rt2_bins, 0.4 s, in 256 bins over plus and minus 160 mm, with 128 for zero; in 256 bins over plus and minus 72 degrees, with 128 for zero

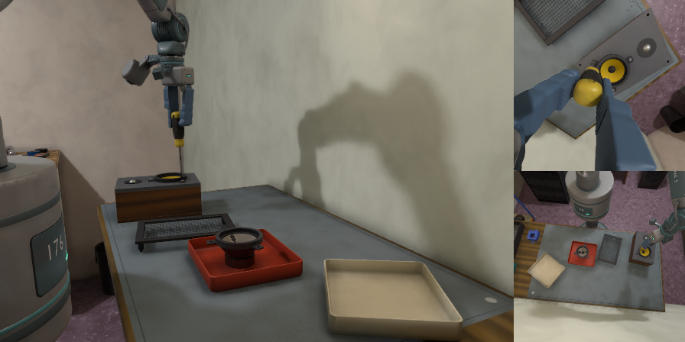R 352 491 1058, 0 -1 -100, -68 73 0, 28. Base. Camera 365 -644 1140, 18 96 -19, 98 -19 -2

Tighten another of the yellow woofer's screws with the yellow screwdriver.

0 131 130 128 128 128 96 255 128 128 128
